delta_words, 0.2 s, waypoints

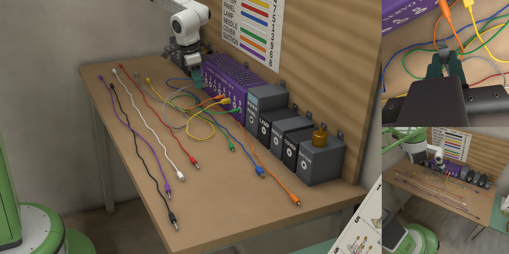R 16 605 1433, 19 98 3, 15 0 -99, 16. Base. Camera 1553, -1 48 88, 100 2 0

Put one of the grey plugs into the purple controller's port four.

R right 4 down 24 away 42 ccw 9 close 15 B500500500
